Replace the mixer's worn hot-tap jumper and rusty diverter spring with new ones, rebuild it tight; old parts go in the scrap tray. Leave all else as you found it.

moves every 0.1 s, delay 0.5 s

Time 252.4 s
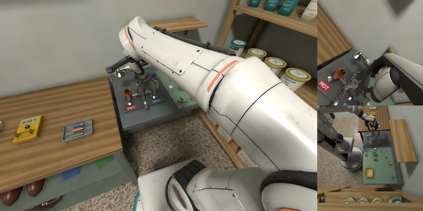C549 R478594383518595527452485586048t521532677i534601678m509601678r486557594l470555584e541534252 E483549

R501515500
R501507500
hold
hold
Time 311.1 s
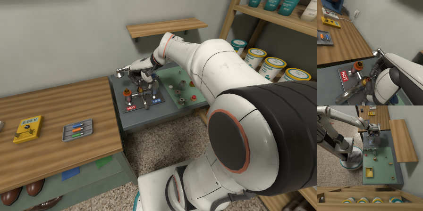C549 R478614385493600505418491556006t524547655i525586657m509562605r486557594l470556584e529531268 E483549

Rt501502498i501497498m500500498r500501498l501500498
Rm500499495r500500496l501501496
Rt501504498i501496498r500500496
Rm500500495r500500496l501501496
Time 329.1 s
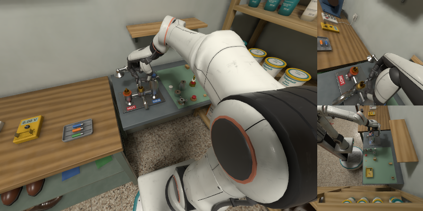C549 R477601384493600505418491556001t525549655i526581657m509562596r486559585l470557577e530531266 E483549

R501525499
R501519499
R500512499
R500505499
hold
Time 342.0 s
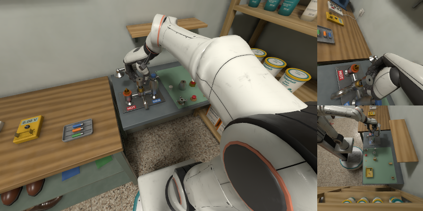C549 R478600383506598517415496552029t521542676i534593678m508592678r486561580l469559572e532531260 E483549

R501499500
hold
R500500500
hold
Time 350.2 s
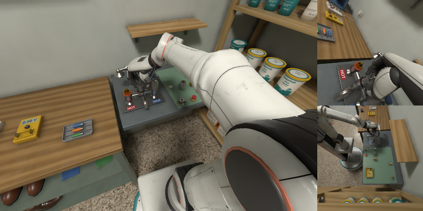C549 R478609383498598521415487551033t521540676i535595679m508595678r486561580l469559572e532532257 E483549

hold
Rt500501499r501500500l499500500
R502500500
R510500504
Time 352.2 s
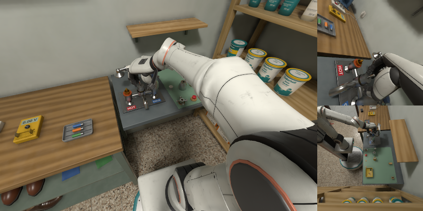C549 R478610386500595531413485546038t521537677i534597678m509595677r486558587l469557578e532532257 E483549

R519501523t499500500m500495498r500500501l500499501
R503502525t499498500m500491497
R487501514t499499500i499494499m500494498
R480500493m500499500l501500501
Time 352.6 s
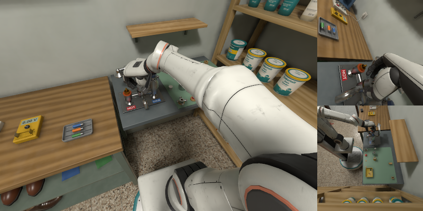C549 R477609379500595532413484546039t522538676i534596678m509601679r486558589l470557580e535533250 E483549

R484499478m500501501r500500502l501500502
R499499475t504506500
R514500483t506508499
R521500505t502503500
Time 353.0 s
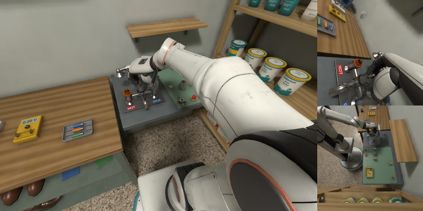C549 R478610386500595531413485546038t521537676i534597678m509595677r486558590l469556581e532532257 E483549

R519501523
R504502525t499499500m499491497
R487501514t499499500m499494498
R480500494i498495500m500499500
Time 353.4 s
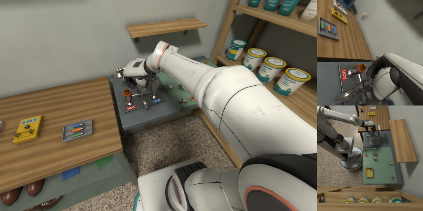C549 R477610379500595532413484546040t521537676i534596678m509601679r486558591l470556583e535533249 E483549

R484499479i499499500m500501501r500499501l500500501
R499499476
R514500484t505508499
R521500505
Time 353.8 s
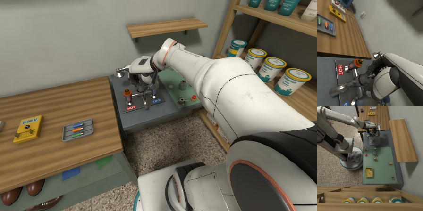C549 R478610386500595531413485546038t521537676i534597678m509595677r486558591l470556583e532532257 E483549

R519501523t500501500
R503502524t499499500m500491497
R487502514m500495498
R480500494i500495499m500499499
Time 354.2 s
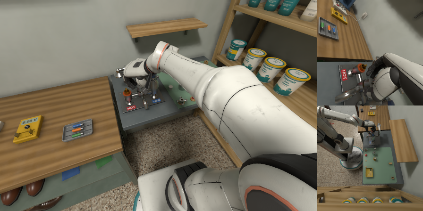C549 R477610379500595532413484546040t521537676i533595678m509601679r486557592l470556584e535533250 E483549

R484499479i500499500m500501500r500500501
R499499475t504506500m500501501
R514499483t505508500
R521499505t502503500i500501500
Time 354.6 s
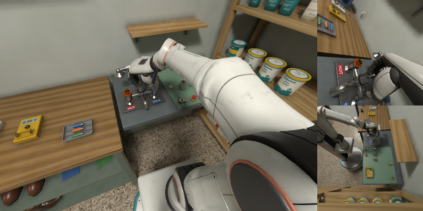C549 R478610386500595531413485546038t521537676i533596678m509595677r486557592l470556584e532532257 E483549

R519501523t500500499
R503502525t499499500m499491497
R487502514i499494499m500494498
R480500494i499495500m500499500
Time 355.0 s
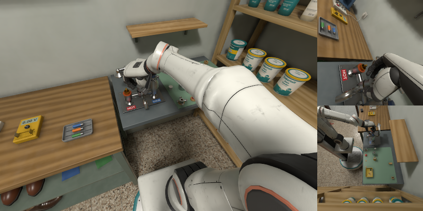C549 R477610379500595532413484546040t521537677i533595678m509600679r486557593l470556584e535533249 E483549

R484499479i500499500m500501501l500500501
R499499475t504506499
R514500484t505508499m500501500
R522500505t502503500
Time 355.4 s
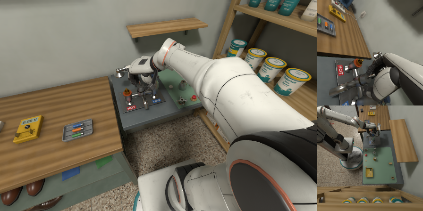C549 R478610386500595531413485546038t521536677i534597678m509595677r486557593l470556584e532532257 E483549

R519501523t500501500
R503502525t499499500m500490497
R487501515m500494498
R480500494i499495499m500499500
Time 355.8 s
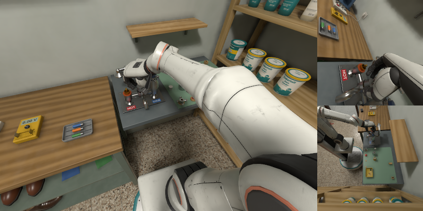C549 R477610379500595532413484546040t521537676i534596678m509600679r486557593l469556584e535533250 E483549

R484499479i500499500m500501501
R499499475t504506500
R513500483t505508499i500501500
R512500501t502503500
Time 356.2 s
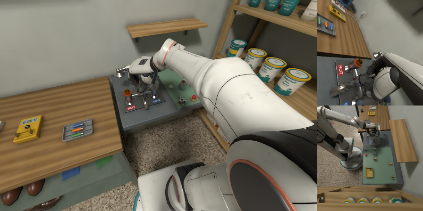C549 R478610386500595531413485546038t521536677i534597678m509595677r486557593l469556584e532532257 E483549

R505501516t500501500
R501502515t499499500m499493498
hold
Rm500499500
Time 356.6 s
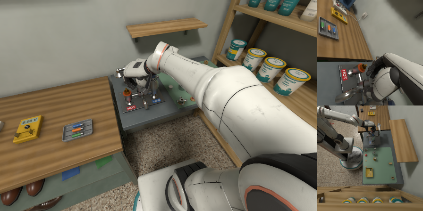C549 R477610379500595532413484546040t522537677i534596678m509600679r486557593l469556585e535533250 E483549

Rm500501500
hold
hold
R510499504
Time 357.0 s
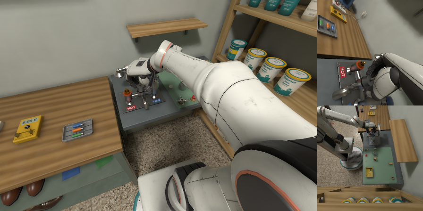C549 R478611383500595531413485546037t522537677i534596678m509595678r486557593l469556585e533532254 E483549

R516499508
R502499510
R485500507i499493499
R480500493
R485499479i500499500
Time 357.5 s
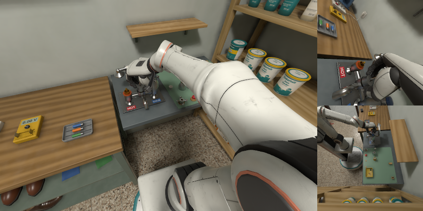C549 R479610383500595532413485547039t521537677i534598678m509596678r486557593l469556585e533532254 E483549

R499500475t504506499
R514500483t505508499i500501500
R521500505t501503500
R519500523
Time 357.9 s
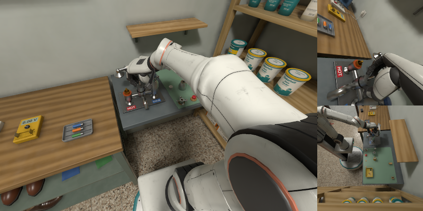C549 R476610385501595531413485547043t518532677i534595678m509596678r486557593l469556585e533532256 E483549

R503501524t499499500m500491498
R487501514i499494499m500494498
R480500494i499495500m500499500
R484499479i500499500m500501500
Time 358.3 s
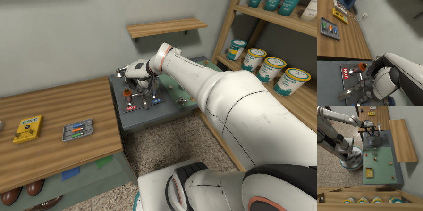C549 R479610380500595532413484546041t522538676i534596678m509604680r486557593l469556585e534533250 E483549

R499499475t504506500
R515500483t505509499
R522500505t502504500
R519501524t500501500
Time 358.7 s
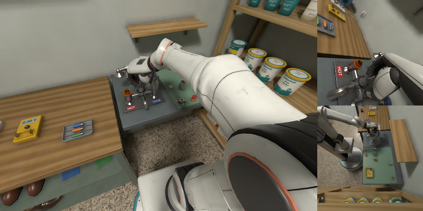C549 R476611385501595531413485547043t517531677i534596678m509595677r486557593l469556585e532532256 E483549

R503502525t499499500m499489498
R487501514
R480500494i499496499m500499500
R485499479i500499500m500501500
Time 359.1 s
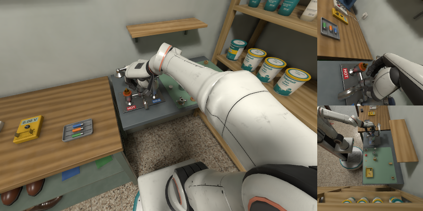C549 R479610380500595532413484546041t522538676i534596678m510605680r486557593l469556585e534533250 E483549

R499499475
R514500483t505508499i500501500m500501500
R522500505
R519501523t501500500
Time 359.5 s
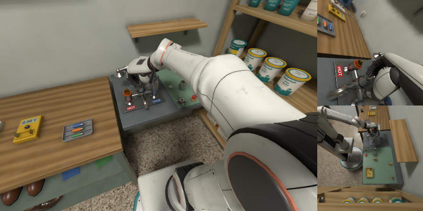C549 R476611385501595531413485547042t517531677i534596678m509595678r486557593l469556585e532532257 E483549

R503502524t499499500m499491498
R487502514i499493500m500495499
R480500494i499495500m500499500
R484499479i500499500m500501500
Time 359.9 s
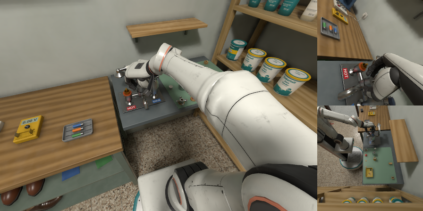C549 R479610380500595532413484546041t522538676i534596678m509604680r486557593l469556585e534533251 E483549

R499499475t504506500
R514499484t505508500
R522500505
R519501523t501500500
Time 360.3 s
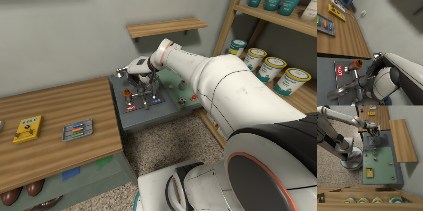C549 R476611385501595531413485547042t517532677i534595678m509595678r486557593l469556585e532532256 E483549

R503502525t499499500m500491498
R487502514m500494499
R480500494i499496499m500499500
R484499479
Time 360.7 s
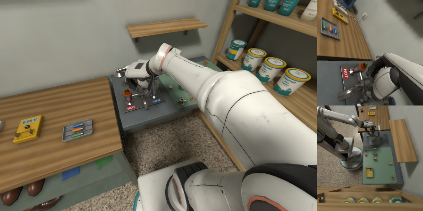C549 R479610380500595532413484546041t522538677i534596678m509604680r486557593l469556585e534533250 E483549

R499499475i499500500
R514499484t505508499i500501500m500501500
R522500505t502503499
R519501523t500501500
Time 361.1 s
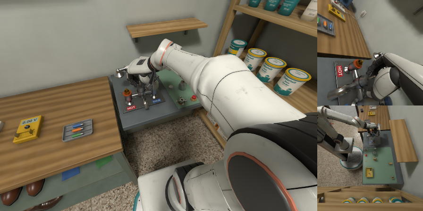C549 R476611385501595531413485547042t518532677i534596678m509595678r486557593l469556585e532532256 E483549

R503502524t499499500m499491498
R487502514i499493499m500494498
R480500495i499494500m500499500
R484499480i500499500
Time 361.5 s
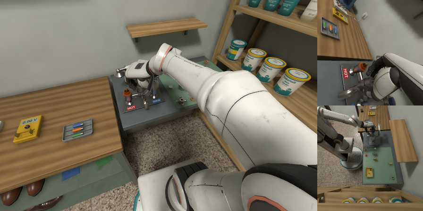C549 R479610380500595532413484546041t522538676i534597678m509604680r486557593l469556585e534533251 E483549

R499499475t504505500m500501501
R514500483t505508499m500501500
R521500505t502503500
R518501523t500501500m500495498
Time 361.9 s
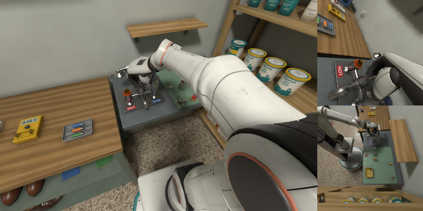C549 R476611385501595531413485547042t518532677i534595678m509595677r486557593l469556585e532532257 E483549

R503502525t499499500m499490498
R487502514m500494499
R480500494i499495499m500499500
R484499479i500499500m500501500
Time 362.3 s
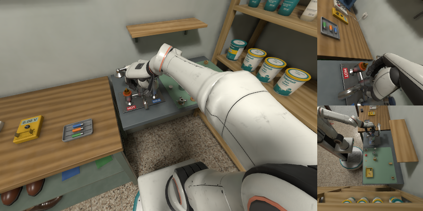C549 R479611380500595532413484546041t522538677i534596678m509604680r486557593l469556585e534533250 E483549

R499499476t504506499
R513499483t504508499m500501500
R512500501t501503500
R504501516t500500501
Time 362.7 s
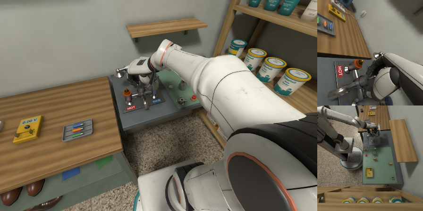C549 R476611385500595531413485547042t518532677i534596678m509595678r486557593l469556585e532532256 E483549

R501502515t500499500m500493498
R501500506m500495499
Rm500499500
R500499500
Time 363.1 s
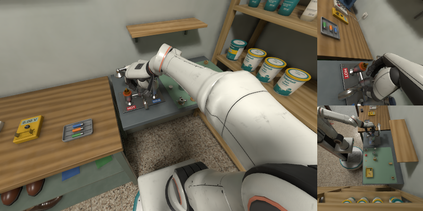C549 R478611379500595532413484546040t522538676i534596678m509602679r486557593l469556585e534533250 E483549

Rm500501500
hold
hold
R502500499
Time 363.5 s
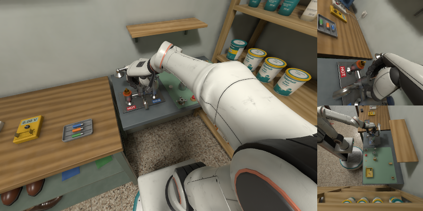C549 R478611383500595531413485546037t522537676i534596678m509595678r486557593l469556585e533532254 E483549

hold
R502500499
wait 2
Rt500502500m500498500
Rt500504500m500496500
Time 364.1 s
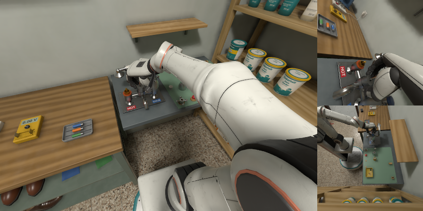C549 R478611383500595532413485547037t522537676i534596678m509596678r486557593l469556585e533532254 E483549

Rm500501500
Rt500503500m500501500
Rt500503500
Rt500505499i499497499m500497499
R500500500t502521494i498488497m499489496r499501497l501500497
Rt503536487i497481495m499482493r500500496l501501496
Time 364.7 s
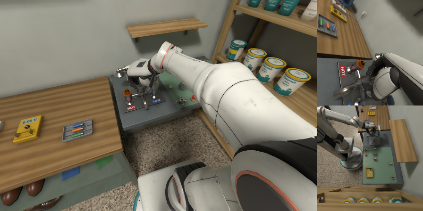C549 R478612383500595532413485547034t522540676i534596678m509596678r486557593l469556585e533532254 E483549

Rt504540484i497479494m499480493r500500496
Rt505540484i497479494m500481493r500500496l501501496
Rt505540484r500500496
Ri498479493r500501496l501501497
Rm499481492r500501496l500501497
R500500500500501500500
R500500500500506500500r499501496l500501497
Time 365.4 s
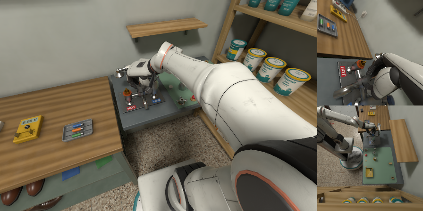C549 R478612383500595531413485547029t521544676i533594678m508593677r486557589l470557581e533532254 E483549

R499500500500511500500
R499500499501514500500r499501497l500501497
R499499500501514500500
R499499500500514500500r500502498
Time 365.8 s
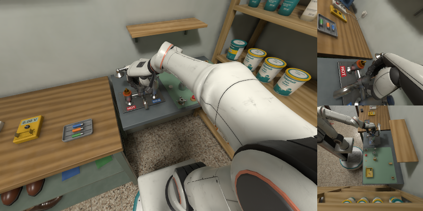C549 R478612383500595531413485547028t522544676i535593678m509593677r486558584l470558576e533532254 E483549

R498499500500514500500
R498499500501514500500
R498499500501514500500
R498499500501514500500
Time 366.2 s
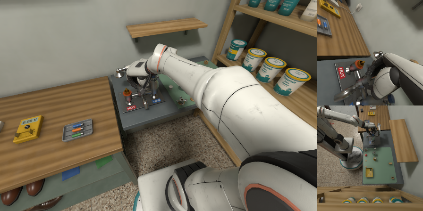C549 R478612383506595531422485561028t521544676i535593677m509593677r486559580l469559573e536533251 E483549

R498499500500515500500t508541483i496481494r499501500
R498499501500517500500
R498499501500519500500
R498499501500519499500t511541483
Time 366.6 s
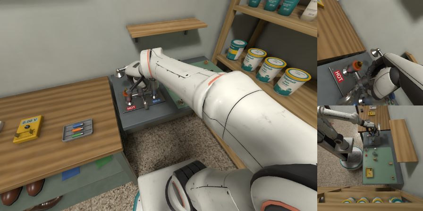C549 R478612383512595529436485576028t519543676i535592677m509593677r486560579l469559572e538533251 E483549

R499498502501519499500
R499498502501520500500
R499498502500520500500t513542482
R499498502500519499500
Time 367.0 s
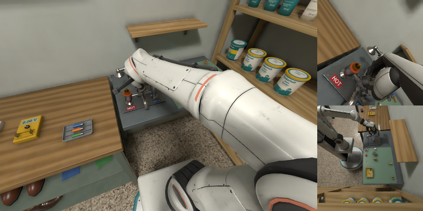C549 R477612383518595525456485589028t517543676i534592677m509593677r485561579l469559572e539533255 E483549

R500498501500516499500
R501498501500510500500t519543483i496484495m499480492
hold
R501499499500499500500t522543482
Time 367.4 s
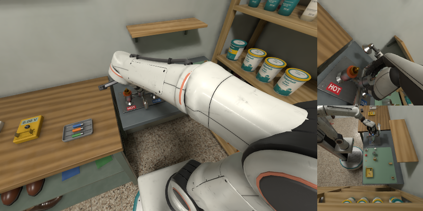C549 R477612383524595520482484597028t515543676i534590677m509593677r485561580l469559572e536531262 E483549

hold
Rt524543482m498479491
hold
hold
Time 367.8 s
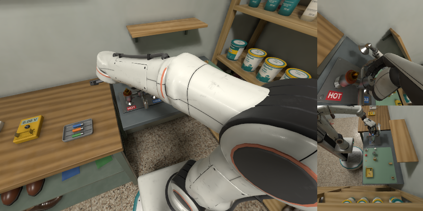C549 R477612383527595516498484599027t511543675i534589676m509594677r485561580l469559572e533531266 E483549

R501500500t516527492i497490497m500487495
Rt502505499i500498499m500497499
Rt500499500i500501500m500501500
Rt500499500i500501500m500501500
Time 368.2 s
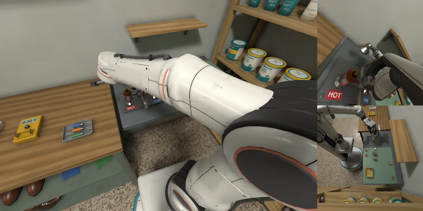C549 R476612383527595517495484599028t513543675i534589677m508594677r485561580l469559572e534531265 E483549

R502499500t501499500i500502500m500502500
Rt501498500i500502500m500502500
Rt504490500i499508500m500507500r500499502l501498503
Rt507489500i499512501r500499505l500498505
Rt507494501i499509501m500503500r500498505l501496505
R500499500t506504501i500499501m500496500r500498512l501498510
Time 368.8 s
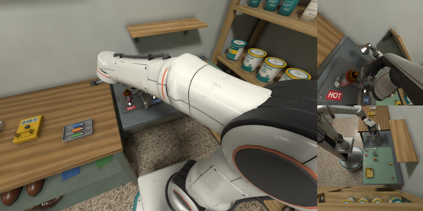C549 R476612383527595517496484599032t511540676i535591677m509597678r485561580l469559572e534531266 E483549

R500492500i500496500
R501484500i500495500m500495500r500499507
R501477499t501505499m500498499r500500501l501500501
R501473500t501514497i499493499m500494498r500500497l501501497
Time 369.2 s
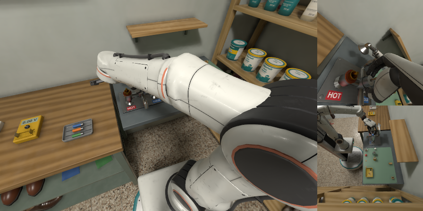C549 R477612383527595516497484599050t517531676i534602678m509603678r485559583l469557576e534531266 E483549

R501471500t500503500i500499500m500499500r500500499l501500500
R502470501t500495501r500500501l500500501
R510471504500502501500
R522474509500504502500
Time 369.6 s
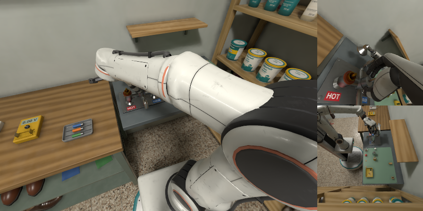C549 R477607383527595517497484599041t521536677i534598678m509598678r486557594l469555585e534531265 E483549

R536483515500506503500t500499500
R547491519500508505500
R551500520499509505500
R552505521500510505500
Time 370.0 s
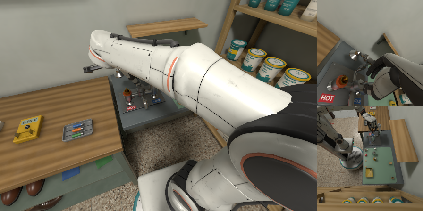C549 R477595383527595517497484599036t522539676i534596678m509596677r486557593l470555584e536531264 E483549

R551509521500510504500
R551511521500509504500
R551512521501509504500
R552514520501509504500
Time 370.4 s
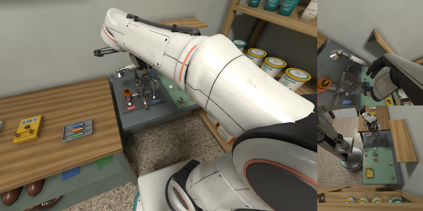C549 R493589390522597513508485599039t522536677i534597678m509596678r486557594l469555585e535532260 E483549

R551516520501509504500
R551517520501509504500
R549519520500509504500
R549520520500509504500
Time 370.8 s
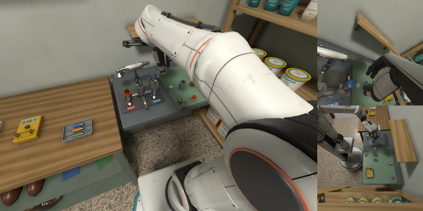C549 R515593398516598509523487597039t522536677i534597678m509596678r486557594l469555585e531531261 E483549

R546521519501509504500
R542521516501508503500
R530518512501506502500
R517513506501504500500
